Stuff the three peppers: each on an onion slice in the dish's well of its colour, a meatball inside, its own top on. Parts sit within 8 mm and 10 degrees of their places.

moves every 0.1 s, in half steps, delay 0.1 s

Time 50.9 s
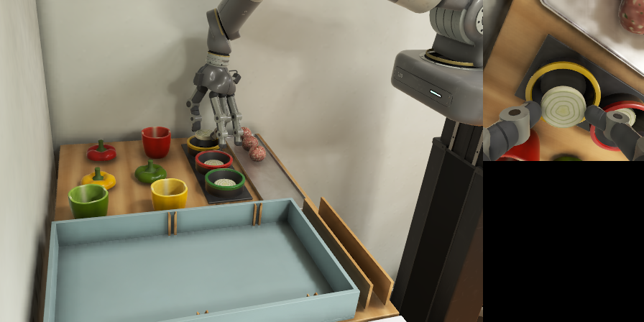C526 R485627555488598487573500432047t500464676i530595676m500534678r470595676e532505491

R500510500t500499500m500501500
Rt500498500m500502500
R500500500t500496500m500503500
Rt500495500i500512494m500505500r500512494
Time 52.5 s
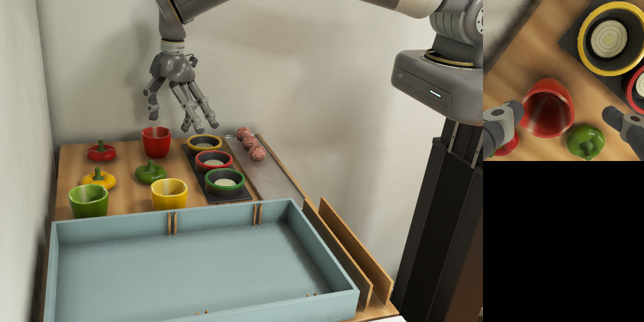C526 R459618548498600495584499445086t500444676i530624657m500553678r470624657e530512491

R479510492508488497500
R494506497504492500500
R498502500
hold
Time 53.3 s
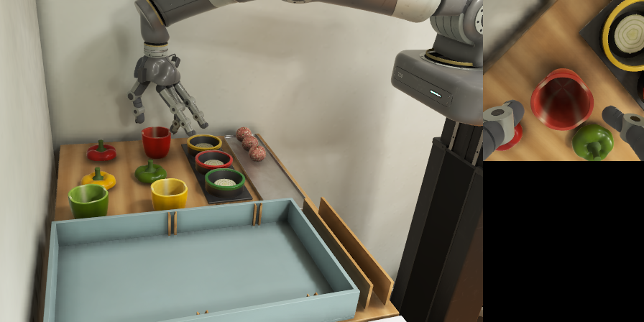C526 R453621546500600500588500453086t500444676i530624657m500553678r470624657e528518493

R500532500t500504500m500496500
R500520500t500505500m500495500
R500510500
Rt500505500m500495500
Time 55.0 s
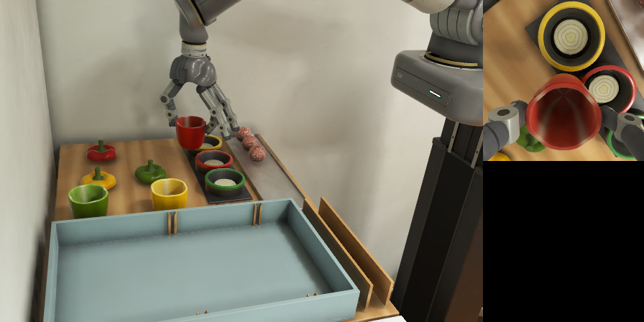C526 R479615535499600500595501468072t500451676i530607670m500546678r470607670e539501475

R567498473500488496500r500499501
R544506483500488496500
R523512489500490498500
R510510495
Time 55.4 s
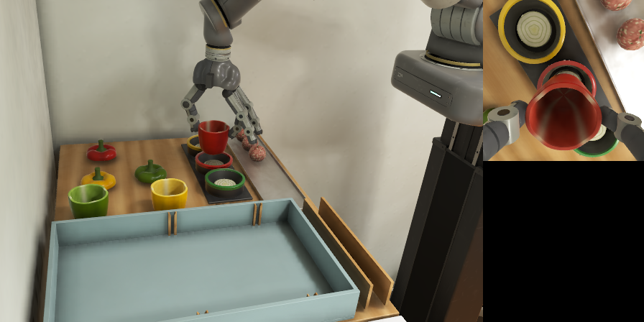C526 R492616530499600500597501476072t500451676i530606671m500546678r470606671e547493468

hold
hold
hold
R500516500
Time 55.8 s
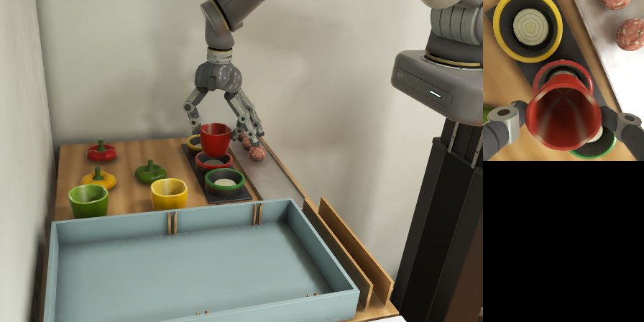C526 R492617530500600500597500477072t500451676i530606671m500546678r470606671e547493468

R500532500
R500534500
R500526498t500503500m500495500
R502516500t500501500m500498500
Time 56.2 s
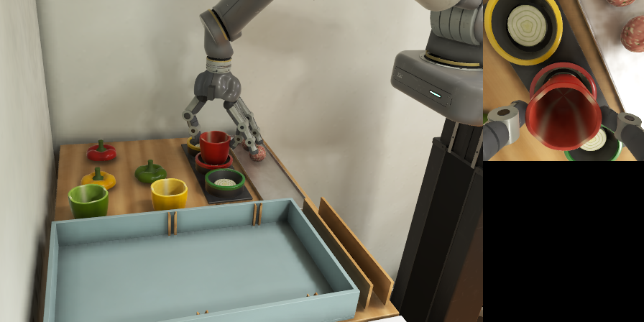C526 R492623530500600500597500477072t500451676i530606671m500546678r470606671e545496468

R500508500t500499500m500501500
Rt500498500m500502500
Rt500496500m500503500
Rt500495500m500504500
Rt500495500i500509494m500505500r500509494
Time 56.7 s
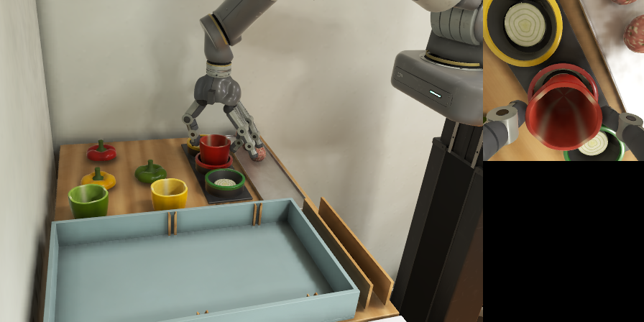C526 R492625530500600500597500477076t500449676i530606671m500549678r470606671e544498468

Ri500513491r500514490
R500492500502494500500t500497500i500515489m500503500r500515489
R498474498504482500500i500511492r500511492
R488460485508472499500i500507494r500507495
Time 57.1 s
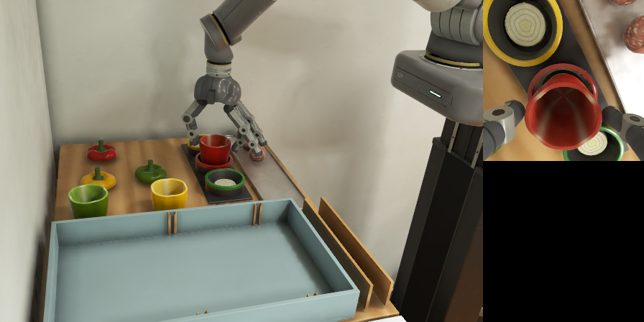C526 R492624530500600501598500479085t500445676i530617663m500553678r470617663e545497468

R465458459510468499500
R443468438510468499500i500502498r500501499
R432484427510470499500i500504496r500501499
R430498425508470501500r500502498
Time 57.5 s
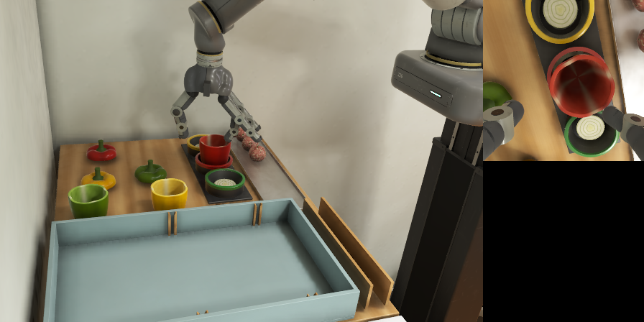C526 R485615522500600507600500502086t500444676i530621660m500554678r470623659e549494463

R432502425508468501500
R432502425508468503500i500503497
R430504425508470503500r500503497
R430504425508470503500
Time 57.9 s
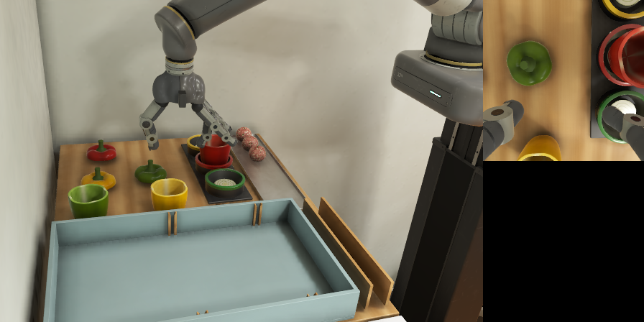C526 R469615505497599514597500526086t500444676i530622660m500554678r470623659e550501457

R432504425509468505500
R432502425507468507500i500503497
R432502425507468507500
R430502427507468505500
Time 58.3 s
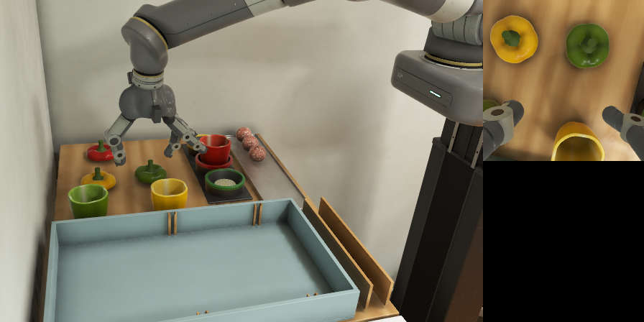C526 R454616488490598519587499549087t500444676i530621660m500554678r470622659e549510455

R432504427505470506500i500503497
R436504432505470508500
R446506443505468510500
R457510456505468510500i500503497
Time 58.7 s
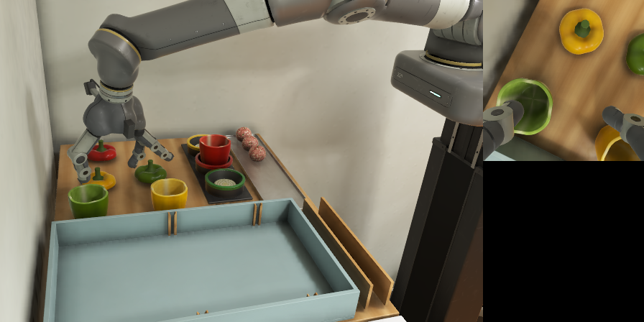C526 R438617472482596521573499568087t500444676i530619662m500554678r470622659e545520457

R475514475505470510500
R489516489503474508500i500503497
R496506496500486504500i500503497
Ri500503497
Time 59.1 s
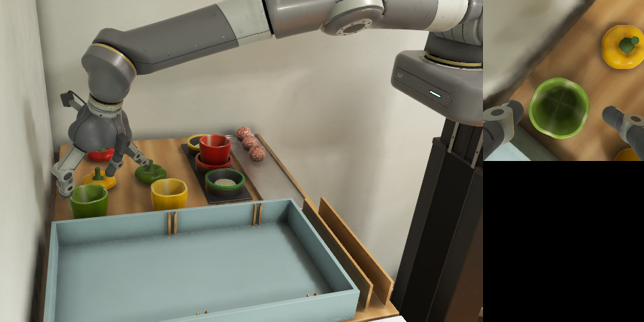C526 R432620465472594519556499583087t500444676i530618663m500554678r470622659e545523456

hold
Ri500505496
R500508500i500506495
R498526500
